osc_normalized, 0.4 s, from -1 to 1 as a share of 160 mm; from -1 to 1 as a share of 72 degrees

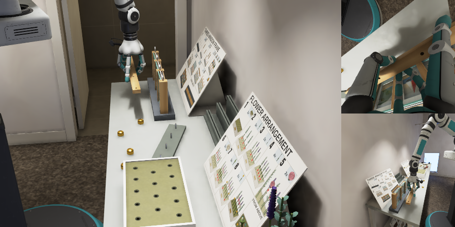R 532 149 137, 0 1 -100, 96 -29 0, 29, tips 0 -22 146, 107 -34 135, 11 19 145, -11 19 145, -99 -32 141. Base. Camera -77 -1439 784, 40 80 -45, 89 -45 -2

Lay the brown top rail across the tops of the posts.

[0.279, -0.144, 0.346, 0.002, 0.005, -0.015, 0.82, 0.000, 0.000, 0.000, 0.000, 0.000, 0.000, 0.000, 0.000, 0.000, 0.000, 0.000, 0.000, 0.000, 0.000, 0.000, 0.000, 0.000, 0.000]
